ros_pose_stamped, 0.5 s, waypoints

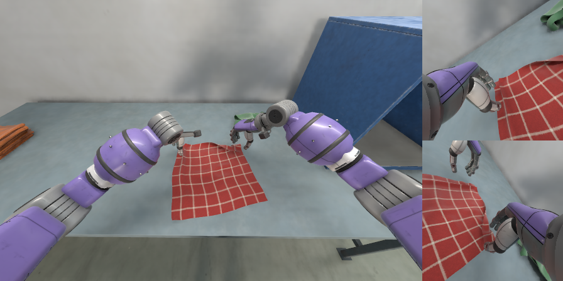R 586 -124 875, 1 0 -100, 69 72 0, 40, tips 15 19 124, 21 74 125, 4 74 125, -12 75 122. L 561 125 875, 1 0 -100, -98 -21 -1, 40, tips 15 -19 125, 21 -74 126, 4 -74 126, -13 -74 122. Base. Head 0 45. Camera 171 0 1307, 71 0 -71, 0 -100 0
right_pose: {position: {x: 0.5859, y: -0.1239, z: 0.8750}, orientation: {x: 0.373, y: 0.928, z: 0.001, w: 0.003}}
right_gripper: {position: 0.0397}
right_thumb: {thumb_x: 0.0153, thumb_y: 0.0194, thumb_z: 0.1243}
right_index: {index_x: 0.0209, index_y: 0.0741, index_z: 0.1251}
right_middle: {middle_x: 0.0042, middle_y: 0.0741, middle_z: 0.1252}
right_ring: {ring_x: -0.0125, ring_y: 0.0747, ring_z: 0.1217}
left_pose: {position: {x: 0.5615, y: 0.1253, z: 0.8746}, orientation: {x: -0.777, y: 0.629, z: -0.003, w: 0.003}}
left_gripper: {position: 0.0397}
left_thumb: {thumb_x: 0.0149, thumb_y: -0.0193, thumb_z: 0.1245}
left_index: {index_x: 0.0207, index_y: -0.0736, index_z: 0.1258}
left_middle: {middle_x: 0.0040, middle_y: -0.0745, middle_z: 0.1256}
left_ring: {ring_x: -0.0127, ring_y: -0.0744, ring_z: 0.1216}
base: {forward: 0.0000, left: 0.0000, turn_left: 0.000}
head: {pan: -0.001, tilt: 0.784}

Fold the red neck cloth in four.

right_pose: {position: {x: 0.5403, y: -0.1290, z: 0.8622}, orientation: {x: 0.539, y: 0.842, z: 0.009, w: 0.003}}
right_gripper: {position: 0.0405}
right_thumb: {thumb_x: 0.0150, thumb_y: 0.0188, thumb_z: 0.1243}
right_index: {index_x: 0.0209, index_y: 0.0740, index_z: 0.1250}
right_middle: {middle_x: 0.0041, middle_y: 0.0747, middle_z: 0.1255}
right_ring: {ring_x: -0.0121, ring_y: 0.0743, ring_z: 0.1213}
left_pose: {position: {x: 0.5032, y: 0.1224, z: 0.8622}, orientation: {x: -0.747, y: 0.665, z: -0.006, w: 0.005}}
left_gripper: {position: 0.0404}
left_thumb: {thumb_x: 0.0149, thumb_y: -0.0190, thumb_z: 0.1244}
left_index: {index_x: 0.0206, index_y: -0.0736, index_z: 0.1258}
left_middle: {middle_x: 0.0038, middle_y: -0.0753, middle_z: 0.1249}
base: {forward: -0.0001, left: 0.0000, turn_left: 0.000}
